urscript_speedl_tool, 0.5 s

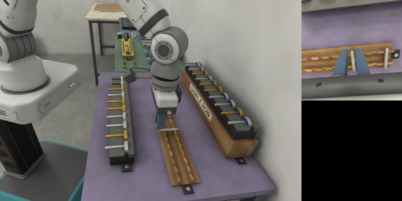R 49 352 403, 0 100 1, -14 -1 99, 14. Camera 404, 4 57 82, 100 -7 0

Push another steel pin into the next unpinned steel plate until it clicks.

speedl(in_tool([-0.006, 0.000, 0.046, 0.00, 0.00, -0.02]), a=5)
rq_move(221)
